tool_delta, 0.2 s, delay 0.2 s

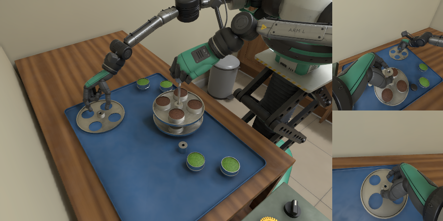R -249 541 581, 7 87 -48, -99 1 -13, 27, tips 15 18 124, 15 76 126, 6 44 74, -10 40 66, -21 39 59. L 40 374 547, -22 87 45, 89 -1 45, 10, tips 15 -29 124, 15 -65 125, 6 -44 63, -10 -42 56, -22 -42 51. Camera 1410, -1 69 72, 100 1 0

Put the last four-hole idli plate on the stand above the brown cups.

R500500500500500500499t500500500m500500500r500500500l500500500 L497501507500500500490t501485495i502515495m500500500r500500500l501501500
